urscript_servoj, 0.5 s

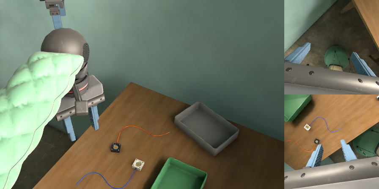R joints 83 40 -93 112 -101 90 -45, 709 -120 173, 3 -9 -100, -89 -46 1, 48. L joints 50 51 -45 123 74 -111 59, 645 267 232, 0 0 -100, 0 -100 0, 110. Torso joints 694. Camera 786 -602 733, 9 72 -69, 99 -12 0
servoj([1.4535, 0.7031, -1.6156, 1.9536, -1.7658, 1.5647, -0.7835]) # right
rq_move(143) # right
servoj([0.8694, 0.8922, -0.7912, 2.1382, 1.2970, -1.9459, 1.0238]) # left
rq_move(0) # left
set_torso([0.694])

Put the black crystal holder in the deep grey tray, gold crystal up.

servoj([1.3576, 0.5303, -1.6239, 1.7026, -1.8193, 1.5736, -0.2828]) # right
servoj([0.8695, 0.8917, -0.7912, 2.1393, 1.2970, -1.9460, 1.0248]) # left
